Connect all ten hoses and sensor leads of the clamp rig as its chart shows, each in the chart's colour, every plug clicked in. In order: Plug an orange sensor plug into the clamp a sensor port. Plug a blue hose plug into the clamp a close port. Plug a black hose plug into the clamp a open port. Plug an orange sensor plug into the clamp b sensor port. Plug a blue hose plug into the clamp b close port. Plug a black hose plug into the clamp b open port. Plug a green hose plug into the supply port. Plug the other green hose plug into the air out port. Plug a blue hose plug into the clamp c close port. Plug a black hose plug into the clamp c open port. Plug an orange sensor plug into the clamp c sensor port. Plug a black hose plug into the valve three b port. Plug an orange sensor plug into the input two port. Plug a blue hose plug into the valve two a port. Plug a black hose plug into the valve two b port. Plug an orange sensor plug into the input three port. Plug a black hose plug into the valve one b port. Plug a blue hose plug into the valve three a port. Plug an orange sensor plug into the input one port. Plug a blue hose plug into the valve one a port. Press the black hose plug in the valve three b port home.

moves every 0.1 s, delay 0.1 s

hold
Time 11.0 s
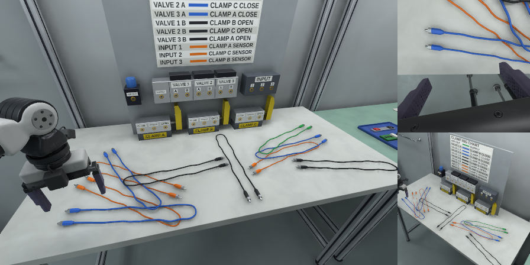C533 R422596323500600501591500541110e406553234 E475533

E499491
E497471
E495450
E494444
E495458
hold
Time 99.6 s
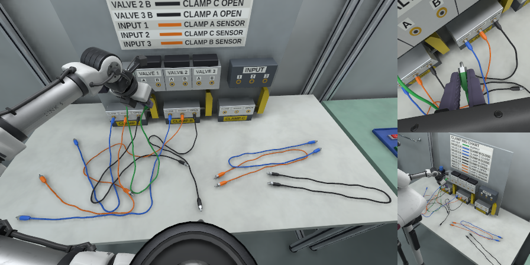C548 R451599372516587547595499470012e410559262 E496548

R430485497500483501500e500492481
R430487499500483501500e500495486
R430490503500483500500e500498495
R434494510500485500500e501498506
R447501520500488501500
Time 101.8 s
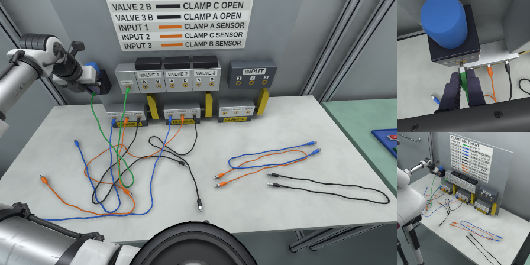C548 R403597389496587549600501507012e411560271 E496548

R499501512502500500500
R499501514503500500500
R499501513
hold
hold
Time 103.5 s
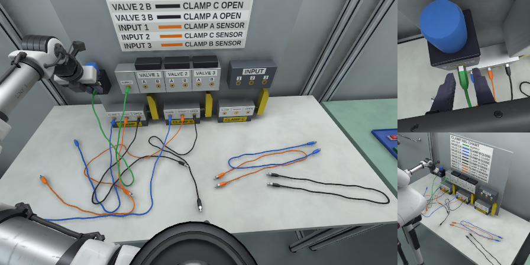C548 R403597390496586551600501507028e411561271 E496548

R500499499
R500494492e499494493
R502487483e498490484
R509480472500501500500e497487473
R520478465500504499500e497488467
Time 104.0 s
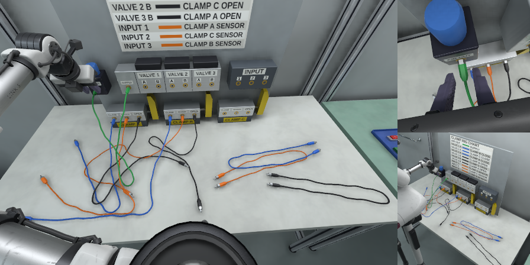C548 R404594386496586551600501507028e411560268 E496548

R538485467500510499500e497494469
R555498474499516500500e497502477
R566510484499520500500e497509490
R568516492499522499500e498510502
R569520497500522499500e498514510
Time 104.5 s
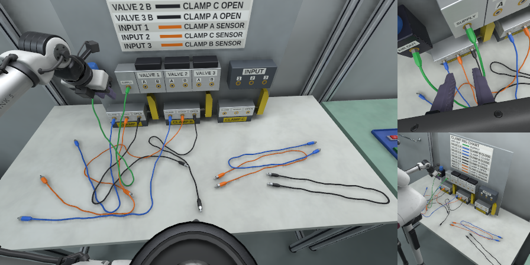C548 R427591373507586550599501484028e409558255 E496548

R568522500500522499500e499513516
R567523500500521500500e500515521
R566523500499521500500e501514524
R567523500500521499500e503514528
R566524500500521499500e505513531
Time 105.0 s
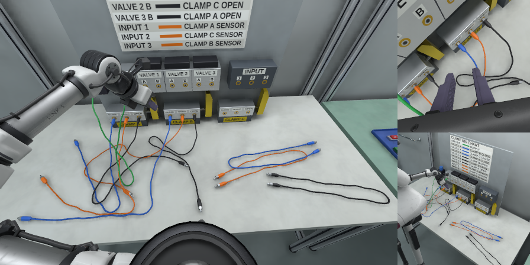C548 R460602372525586544586501450028e409564263 E496548

R565524499500521500500e507514534
R565523499500521500500e510514538
R565523499500521500500e512513539
R564524499500521500500e516514542
R564525499500521500500e518515542
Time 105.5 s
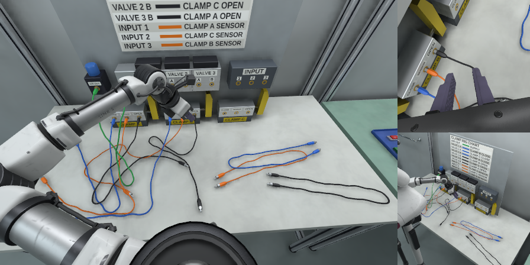C548 R493614372539586532563501422028e413570281 E496548

R564524499500521500500e523516545
R562525499500520500500e526516544
R559526498500519500500e528515541
R551526498500516500500e527516535
R541522499500512500500e524514528
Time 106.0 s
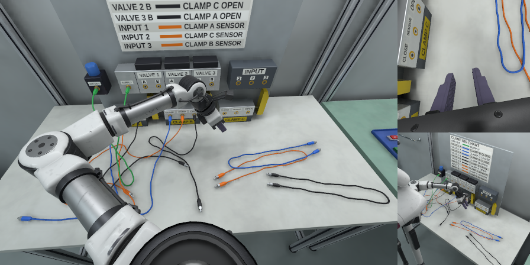C548 R524627371547587516532500405028e425578302 E496548

R529519500500507500500e516510518
R520516500e511506512
R510508501
hold
hold
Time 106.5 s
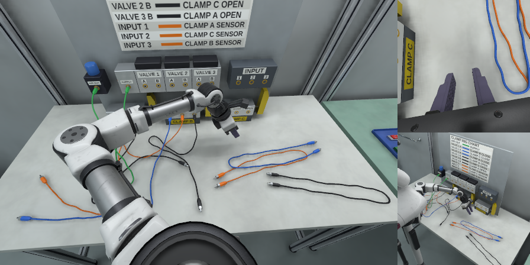C548 R535634371548587512524500403028e433582312 E496548

hold
hold
B500499500
B499496500
B498491500
B497485500
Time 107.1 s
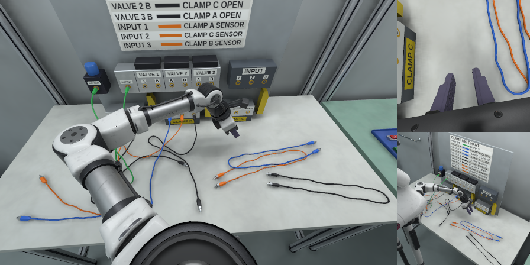C548 R535634371548587512524500403028e433582312 E496548

B497479500
B496474500
B495469500
B494466500
B493462500
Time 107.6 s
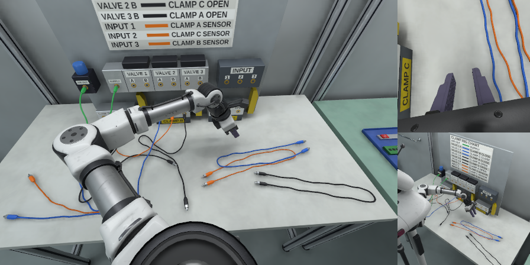C548 R535634371548587512524500403028e431582312 E496548

B493460501
B493457501
B492455500
B492454500
B492453500
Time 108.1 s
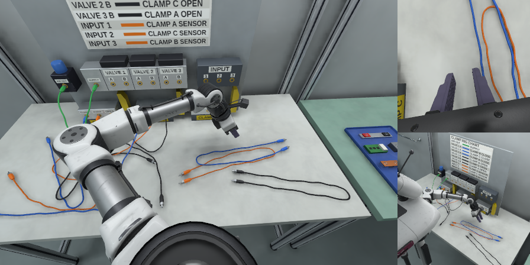C548 R535634371548587512524500403028e431582312 E496548

B492454500
B492454500
B492456500
B493458501
B493461500
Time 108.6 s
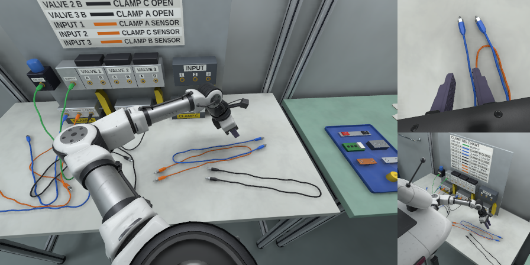C548 R535634372548587512524500403028e431582312 E496548

B494464500
B494467500
B495472500
B496476500
B497482500
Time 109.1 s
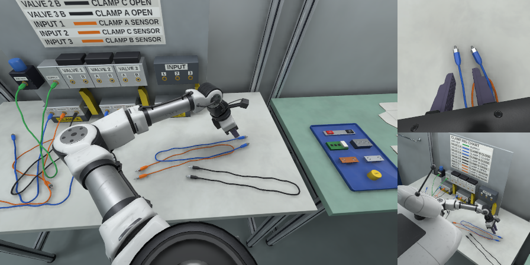C548 R535634372548587512524500403028e431582312 E496548

B498487501
B499492500
hold
hold
hold
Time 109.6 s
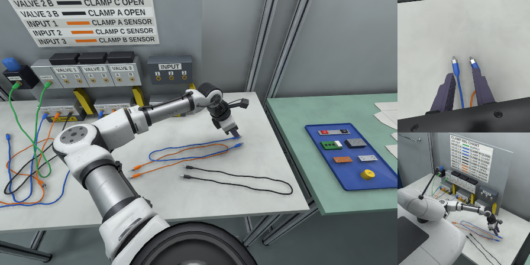C548 R535634372548587512524500403028e433582312 E496548

hold
hold
R502505503
R504510506
R506514508
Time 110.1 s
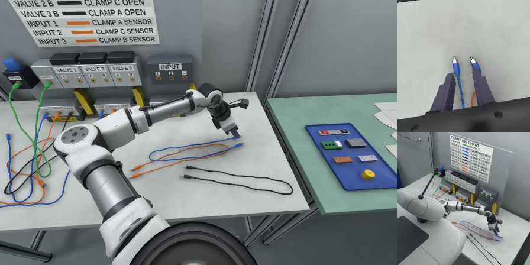C548 R535635372548587512524500403028e433582312 E496548

R507516510
R508518510
R508519509
R507518507e508507506
R506517506e507506505
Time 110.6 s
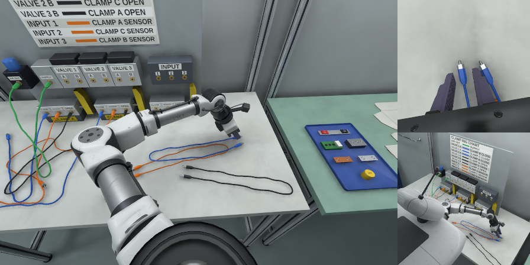C548 R539644377548587512524500403028e438587316 E496548

R504513504e504504503
R503511501
hold
hold
R500500501500499500471
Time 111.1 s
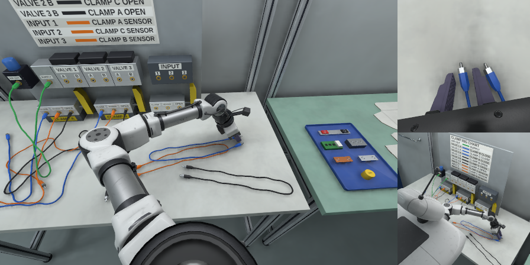C548 R541649378548587512524500403028e440590317 E496548

hold
hold
hold
hold
hold
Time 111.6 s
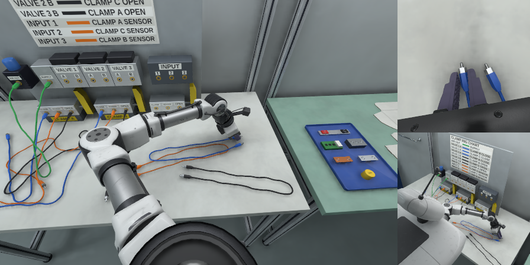C548 R541649378548587512525500403013e440590317 E496548

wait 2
R499490500
R496479500500499500500
R485467502500494500500
R473463503500487500500e481477485
R456466505500479500500e471475474
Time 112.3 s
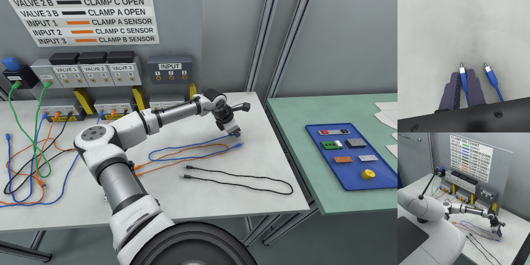C548 R537640379548587515530500405012e435584314 E496548

R443475505500474500500e467476467
R435487506499472500500e466483461
R433492506499471500500e471487462
R432497506500471500500e473490460
R431498505500471500500e477491462
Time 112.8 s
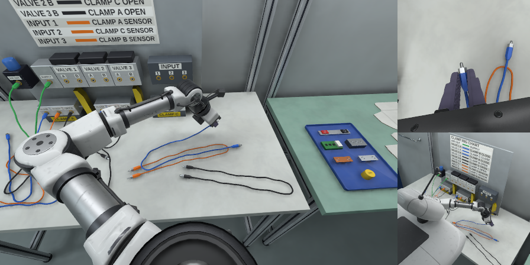C548 R511631381538587532565500424012e423576300 E496548

R431499505500472500500e482492466
R431497506500472500500e486491470
R430500507499471501500e488494473
R431501510499471500500e491495478
R434503517500472500500e497496491
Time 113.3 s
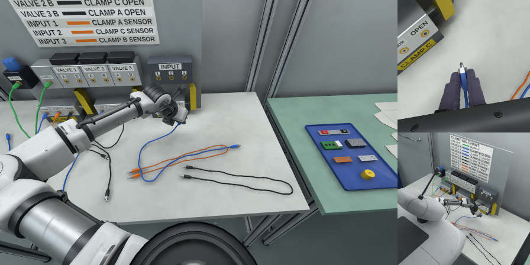C548 R476630384518587547594500465012e414573283 E496548

R441507524500473501500e501498502
R458509531500479501500
R474511534500486501500
R488511530500493501500
R496509523
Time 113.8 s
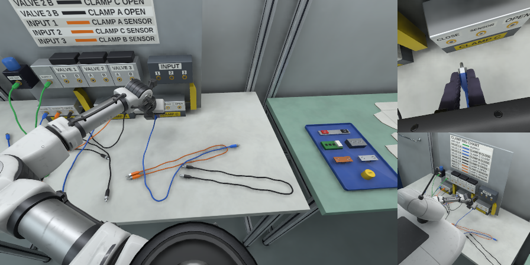C548 R451633396498587550600500504012e415573285 E496548

R500505513
R501501505
hold
hold
hold
R499500502
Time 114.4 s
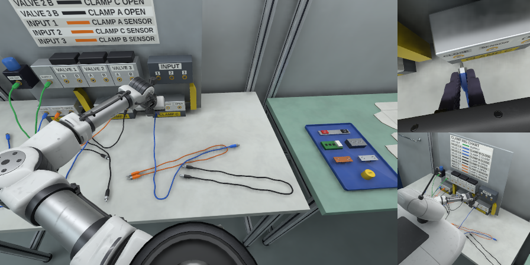C548 R450635402497587550600500507012e417575290 E496548

R499500504
R499500506e502496503
R500501506e503496505
R499500506e503500506
R499500507e501502506
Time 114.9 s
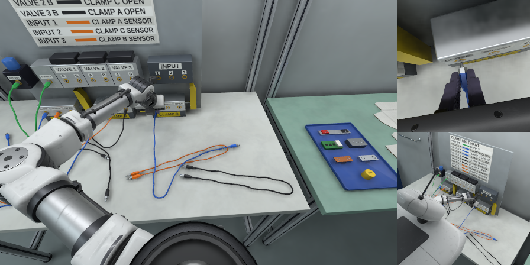C548 R449635404497587550600500506012e418574292 E496548

R500499508501500500500
R500500510
R500500512502500500500
R499501514503500500500
hold
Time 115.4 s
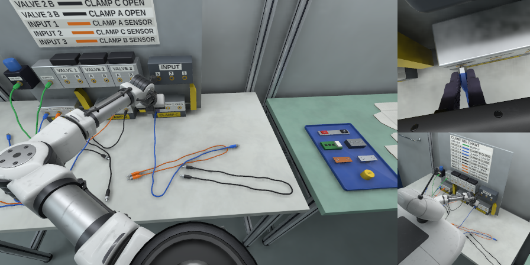C548 R449636407497587549600500507012e419576294 E496548

hold
R500501504
R501501499
R501501498
hold
